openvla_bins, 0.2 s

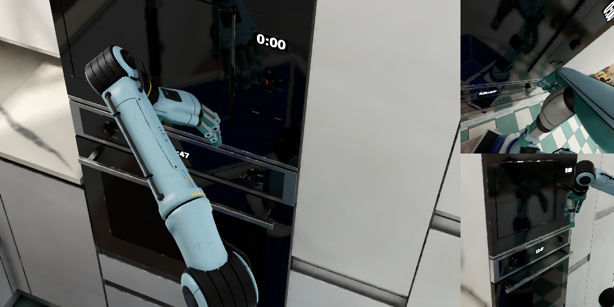R -107 -28 1596, 0 70 71, 93 -25 25, 114, tips 18 -13 147, 25 124 148, 5 125 149, -15 125 145, -33 123 122. Camera 2391, 0 -70 -71

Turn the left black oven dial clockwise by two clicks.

125 131 132 121 121 112 240 128 134 129 128 122 129 128 122 128 128 122 128 128 124 130
